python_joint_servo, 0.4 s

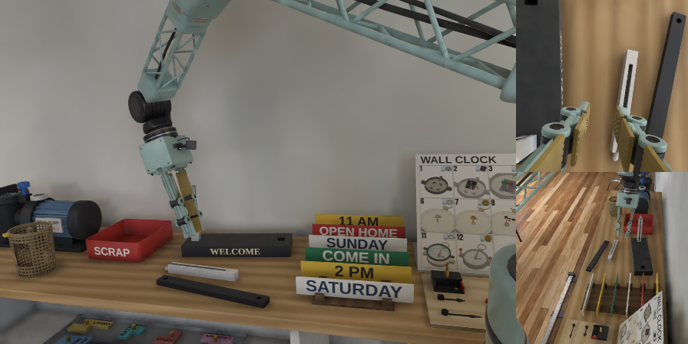R joints 32 61 70 -5 68 -27, 749 -479 112, -32 10 -94, 4 99 9, 34. Torso joints 219. Camera 258 482 463, 29 -94 -20, -96 -29 -5
arm.servo_j([0.555, 1.060, 1.226, -0.091, 1.189, -0.480])
arm.gripper.move(0.034)
torso.move(0.219)

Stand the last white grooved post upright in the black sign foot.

arm.servo_j([0.468, 1.258, 0.902, -0.195, 1.572, -0.348])
